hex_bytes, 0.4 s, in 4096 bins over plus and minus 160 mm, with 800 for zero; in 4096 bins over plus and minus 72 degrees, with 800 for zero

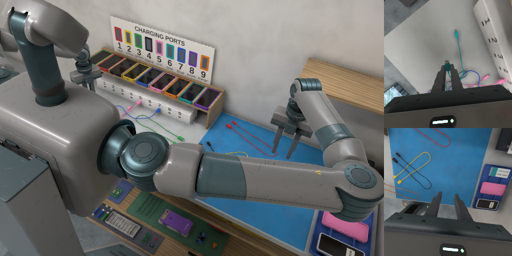R 358 740 695, 0 100 0, 88 0 -48, 40. L -434 917 1154, 0 100 1, 78 0 63, 15. Base. Camera 1839, 4 68 73, 100 -6 0

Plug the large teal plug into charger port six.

7FA7FE7FD800800800B034DBAE66B480380BAECFF7800800800
